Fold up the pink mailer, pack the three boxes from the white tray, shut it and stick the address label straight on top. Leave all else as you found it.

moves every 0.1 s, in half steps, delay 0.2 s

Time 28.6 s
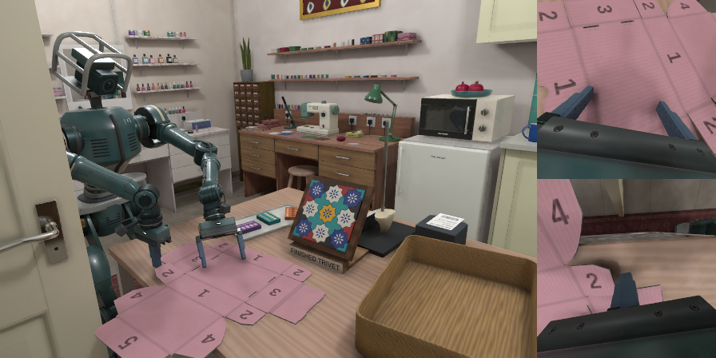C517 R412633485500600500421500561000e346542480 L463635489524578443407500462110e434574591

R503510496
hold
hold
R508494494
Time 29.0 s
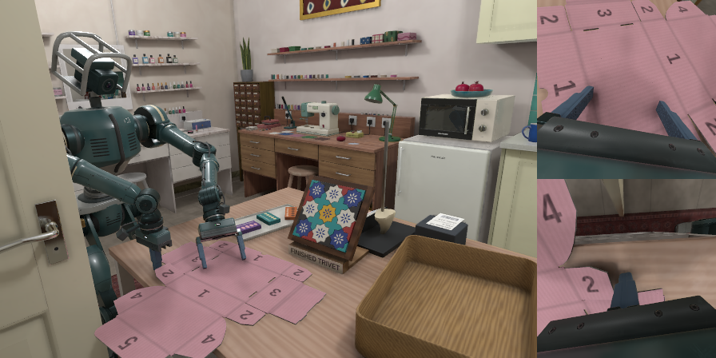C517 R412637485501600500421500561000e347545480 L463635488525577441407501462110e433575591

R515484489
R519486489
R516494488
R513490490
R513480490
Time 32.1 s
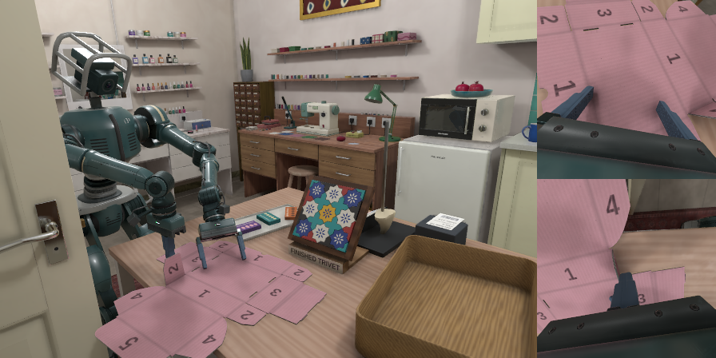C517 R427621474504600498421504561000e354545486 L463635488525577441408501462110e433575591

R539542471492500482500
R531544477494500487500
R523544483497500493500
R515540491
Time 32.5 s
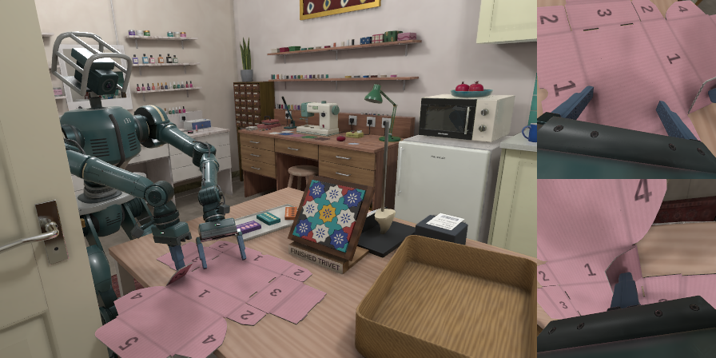C517 R435627467520597489423522559000e355550486 L463635488525577441408501462110e433575591

R508526494
hold
hold
R510470493503500505500 L496494506
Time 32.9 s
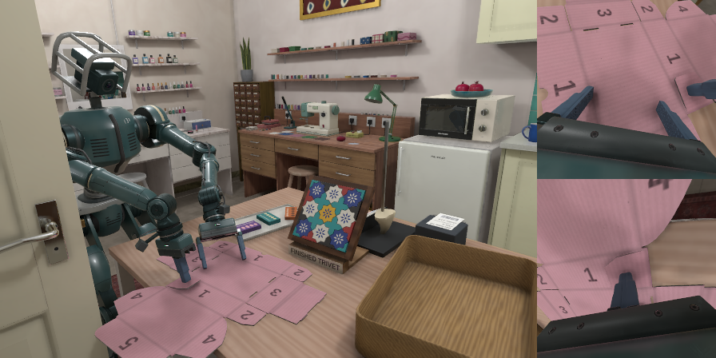C517 R438634465523597488424526559000e358556489 L463635488525577441408501462110e433575590

R515432489505500511534 L496450511507500506460
R505412496504500514500 L497408517504500505460e535446528
R485418511504500514500 L490400536506500504460
R460448528506500513500 L487428561513502505460
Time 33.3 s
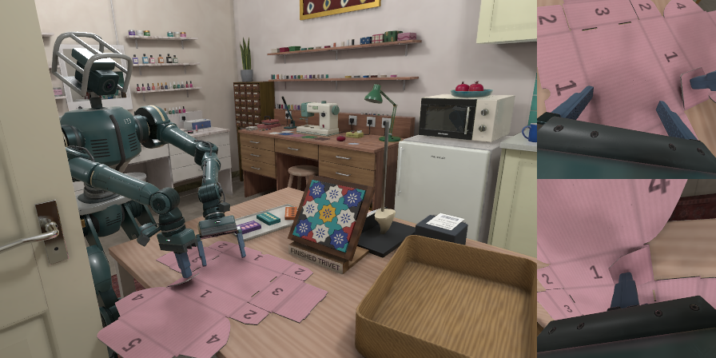C517 R440625463517598490422520560003e361552492 L463628489523579443408500462105e438569594

R442480541505500511500e454444458 L484456578516502506460
R458494528503500507500 L489478556511502504460
R484498512 L497494521505502502460
L501504502503500501460
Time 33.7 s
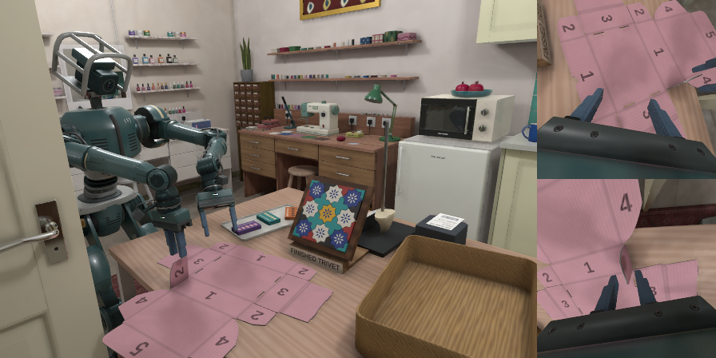C517 R432615469510599493421512560034e355542487 L460614501521584450407500462073e444562603

L500502500500500500460
L498500501500500500460
L500502500500500500463
hold
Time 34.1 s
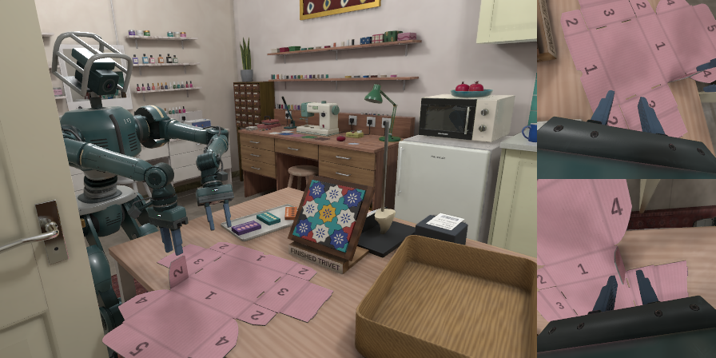C517 R430615470508599494421510560034e354541486 L459613504520585451407501463037e445561605

hold
hold
hold
hold
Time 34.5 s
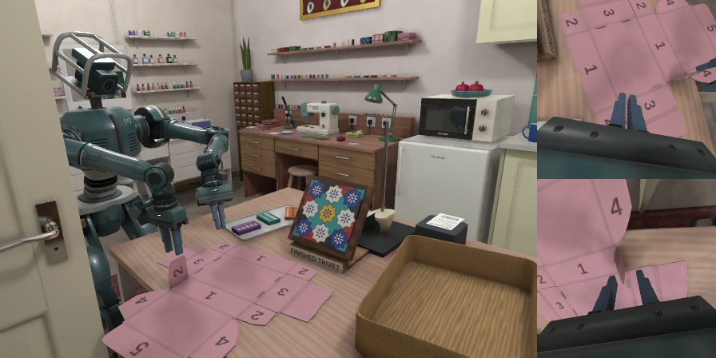C517 R430615471508599494421510560034e354541486 L459613504520585451407501463000e445561605

hold
R499498503
hold
R498498501
hold
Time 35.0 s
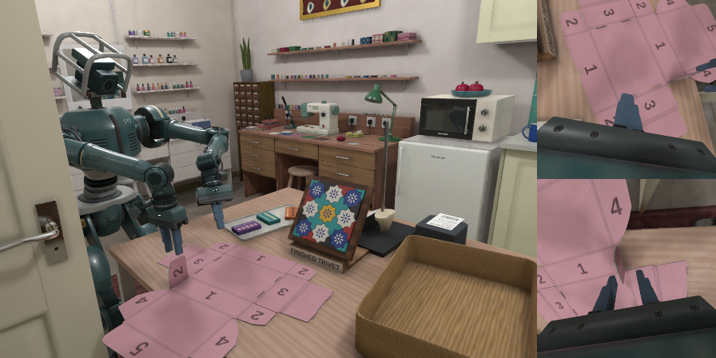C517 R430615471508599494421510560034e354541486 L459613504520585451407501463000e445561605

hold
R510526489501498502500 L492488544508500503500
R521552479503496505500 L483476587516502506500
R519564484505494506500 L481472602519502507500e525472572
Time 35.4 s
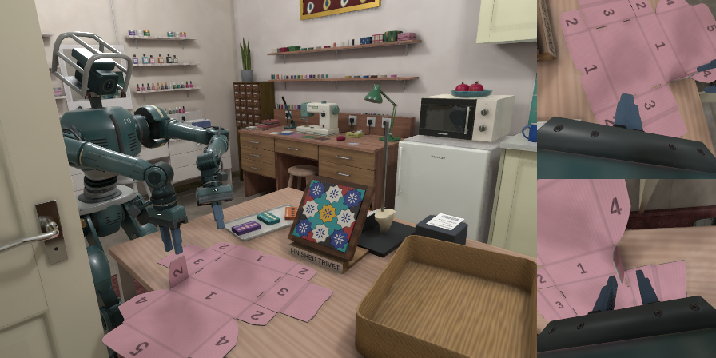C517 R430615471508599494421510560034e355543487 L459613505520585452407501463000e446560608

R511562490504494505500 L480472600519502507500e520466566
R505550496502496504500 L479472601519502509500
R504532498501496502466 L479472602519502509500
R502516499 L479470602519502507500
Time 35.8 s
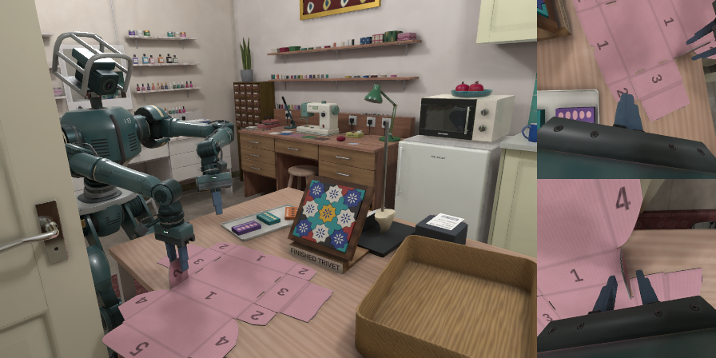C517 R433627468504600497418505557034e362554494 L455607524516591462407501464000e450555619

L479472602520502506500
L479472602521502508500
L479470602519502509500
L479470602519502509500
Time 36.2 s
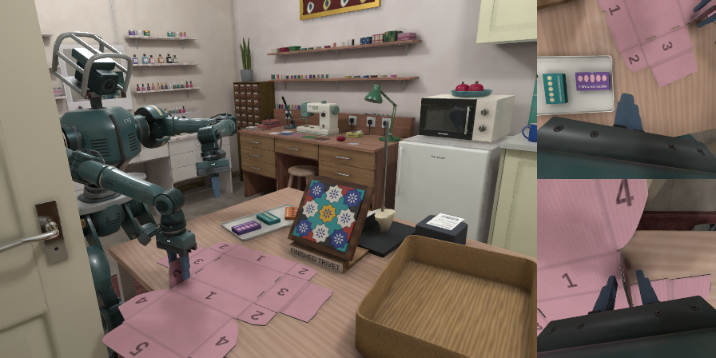C517 R434632467504600498417504556034e364559497 L451601546511596475406501465000e452551634

L479472602519502509500e489476562
L479472602520504506500
L480472598519502507500
L485478576514502507500
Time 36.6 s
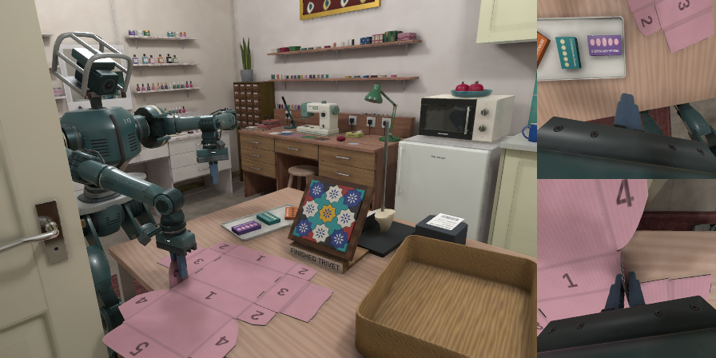C517 R434632467504600498417504556003e364559497 L445594571504599490406500467000e450546653

L491486551511502504500
L494494525
L497498508503500501500
hold
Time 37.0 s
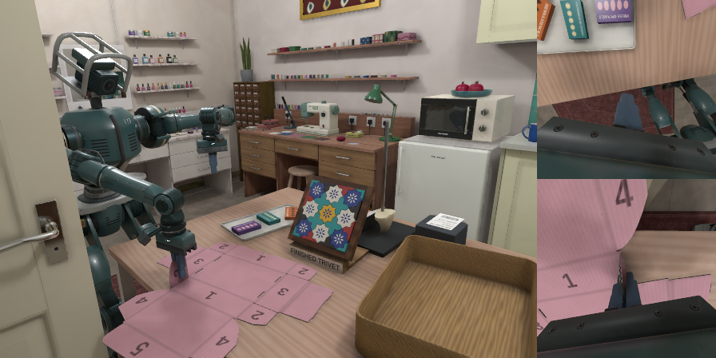C517 R434632467504600498417504556002e364559497 L443590585501600499405500468000e448545660

hold
R495482498500498500500
R487462495
R481440491499496498500
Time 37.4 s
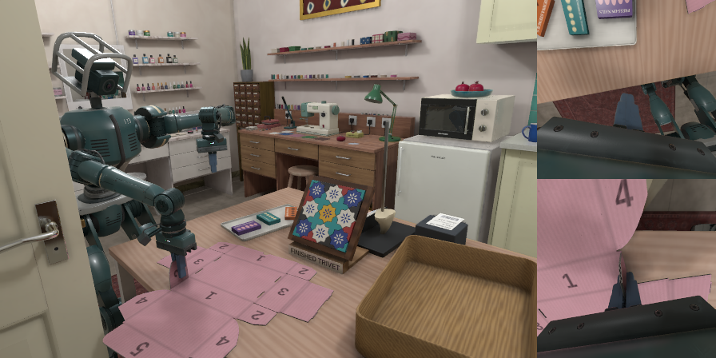C517 R434632467504600498417504556002e364559497 L442590586500600500405500468000e447545660

R478424490498494496500
R478416490498494496500
R479416492499494498500
R483418492499494498500
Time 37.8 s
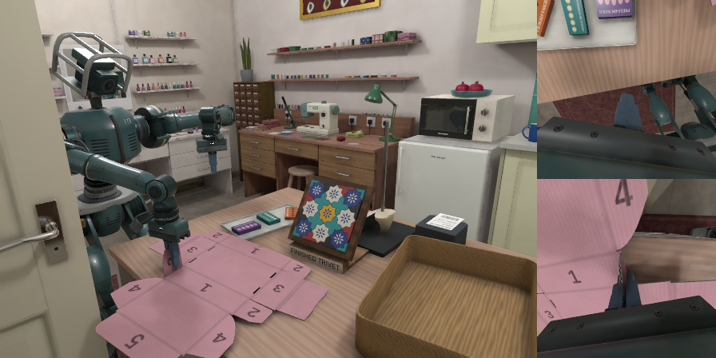C517 R429617465506600497415507553002e354544486 L442590586500600500405500468000e447545660

R486418493499494498500
R487416495499494498500e478450495
R489416496499494498500e482452500
R489416496497494499500e483458501 L500500500
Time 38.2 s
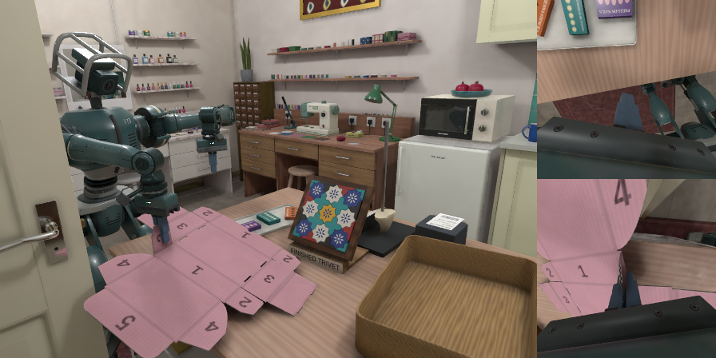C517 R426598464508600496413509548002e348533483 L442590586500600500405500468000e447545660

R489418496497492499500e486464502
R491416495499492498500e487464506
R491418495499492498500e491466509
R494434496499494498500e493472510
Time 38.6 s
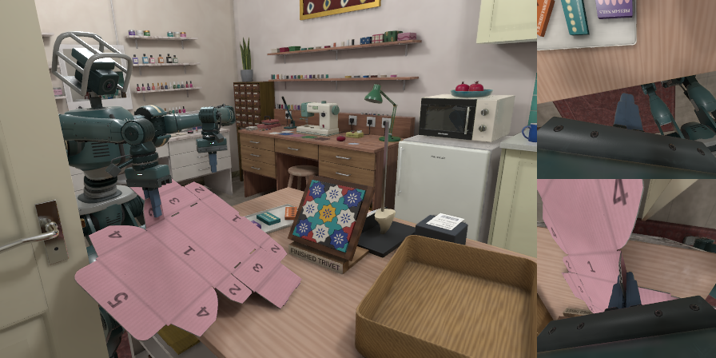C517 R423582463509599495411510544002e345526483 L442590586500600500405500468000e447545660

R495454498499496498500
R497476499
hold
hold
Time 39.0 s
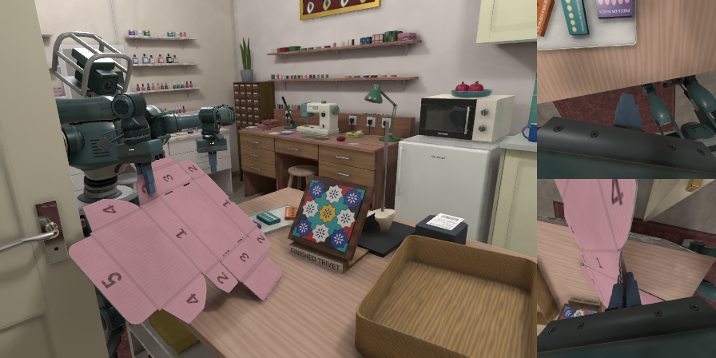C517 R422567463511599495409512539002e343520485 L442590586500600500405500468000e447545660

hold
R496496502501494502500
R494488501502486504500
R490480502503478505500
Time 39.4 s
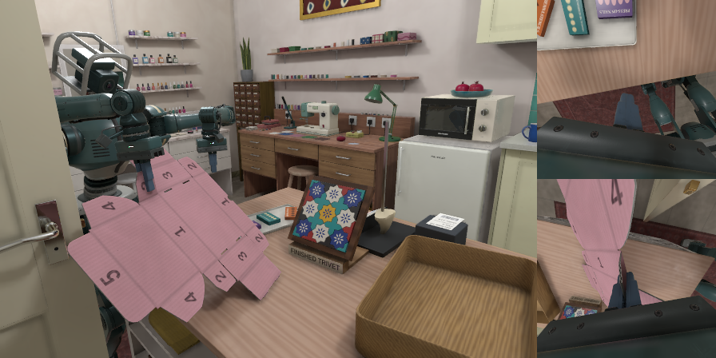C517 R421566463510599496408511538002e344520485 L442590586500600500405500468000e447545660

R486476504502470510500
R484474503501468511500
R486476502501470511500
R486476504502470510500
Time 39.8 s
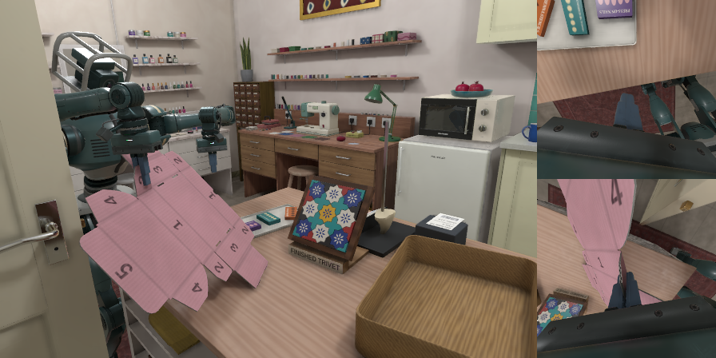C517 R419562463506600499402506520002e345519486 L442590586500600500405500468000e447545660

R486476507500468509500
R482478508500468509500
R480482514500468509500
R478488519499470507500
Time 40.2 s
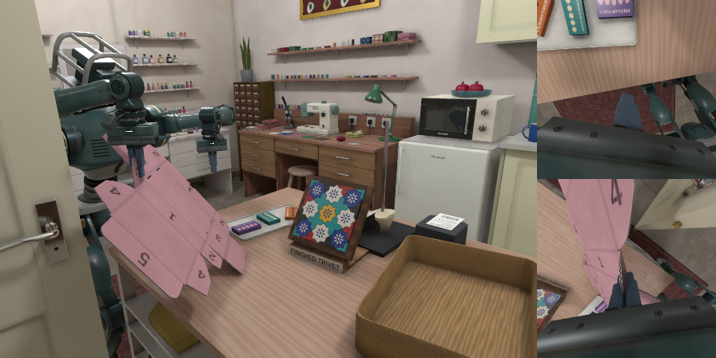C517 R415556465498600500400498493002e347517489 L442590586500600500405500468000e447545660

R474492525498470505500
R472496529499470503500
R471498533501470502500
R471502538501472502500
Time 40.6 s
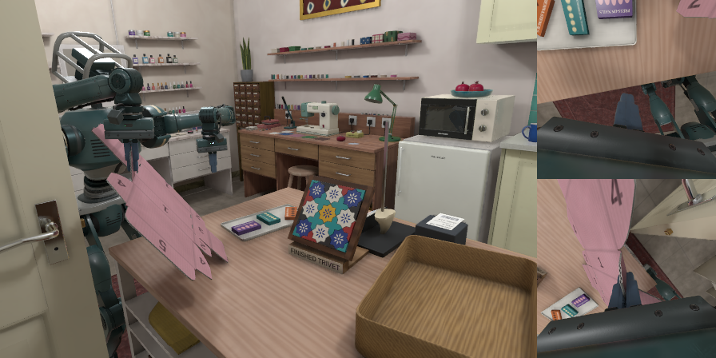C517 R410554469494600498404493472002e343515487 L442590586500600500405500468000e447545660

R470506540500472500500
R470508540500472500500e461490487
R469508539503472501500e464492490
R470516540503474501500
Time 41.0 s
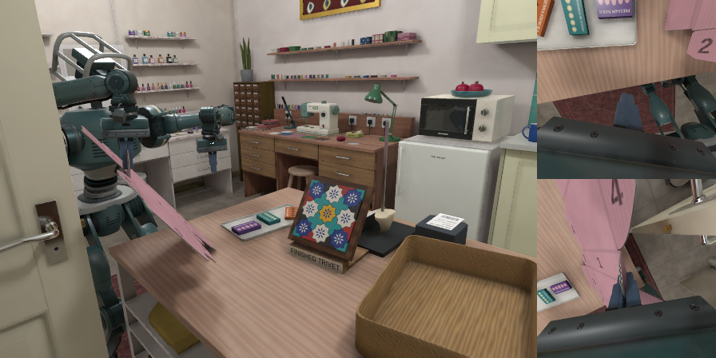C517 R404555478494600496413493452002e334513483 L442590586500600500405500468000e447545660

R472524540500474500500
R475538536500476500500
R480552532502478499500
R486568526503482501500
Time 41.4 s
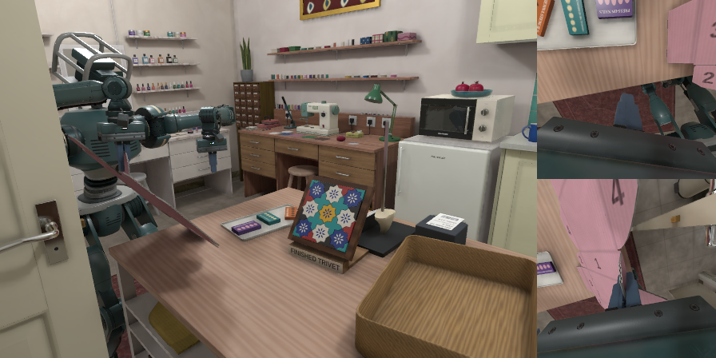C517 R397561487495600495426493433002e326513480 L442590586500600500405500468000e447545660

R491576519503488501500
R497584512502492499500e501524488
R500584509502494499500
R501566506 L500500500
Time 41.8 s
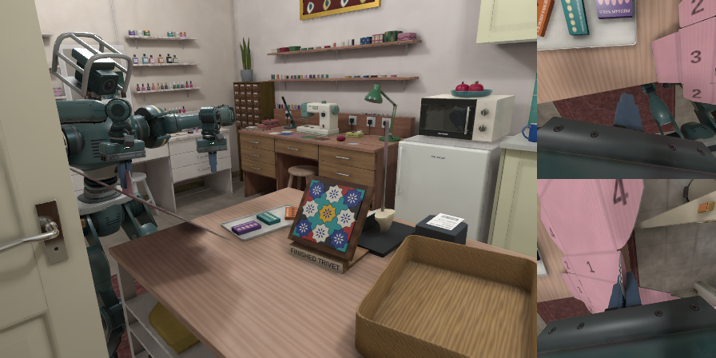C517 R395575492496600495433494426002e324518477 L442590586500600500405500468000e447545660

R502548504500498500500
R501524502
hold
R500500500
